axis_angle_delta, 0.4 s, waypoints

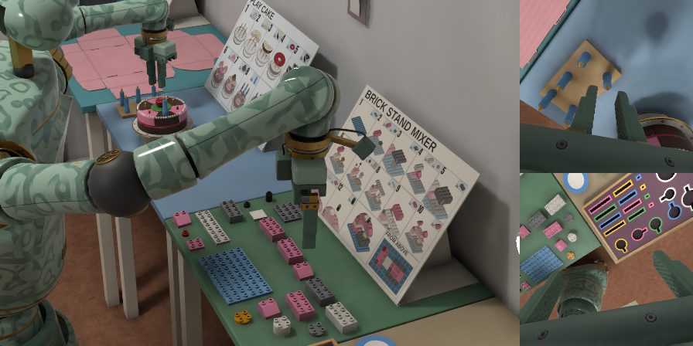R 603 -356 339, 0 0 -100, 0 -100 0, 110. L 324 699 86, 0 -1 -100, 77 -64 1, 23. Base. Camera 461 -1454 1081, 6 86 -51, 100 -6 1

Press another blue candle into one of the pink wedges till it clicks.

right position: 0.0 0.0 0.0; rotation: 0.21 0.73 0.65 0.1
left position: 0.1 0.0 -0.8; rotation: 0.82 -0.46 0.34 0.8
base: 0.0 0.0 0.0
